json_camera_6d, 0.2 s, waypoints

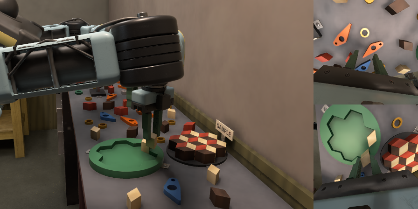R -13 76 821, -5 95 30, 68 -19 71, 26. L -89 -10 1118, -5 95 30, -24 28 -93, 43. Base. Camera 401, 5 -95 -30
{"right": {"position": [-0.013, 0.076, 0.821], "rotation": [-0.735, -0.236, 0.636, 0.677, -0.190, 0.711], "gripper": 0.026}, "left": {"position": [-0.089, -0.010, 1.118], "rotation": [0.970, 0.122, -0.210, -0.237, 0.282, -0.930], "gripper": 0.043}, "base": [0.000, 0.000, 0.000]}

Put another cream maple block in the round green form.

{"right": {"position": [-0.013, 0.076, 0.821], "rotation": [-0.735, -0.236, 0.636, 0.677, -0.190, 0.711], "gripper": 0.022}, "left": {"position": [-0.095, -0.017, 1.141], "rotation": [0.995, 0.077, -0.062, -0.082, 0.296, -0.952], "gripper": 0.043}, "base": [0.000, 0.000, 0.000]}
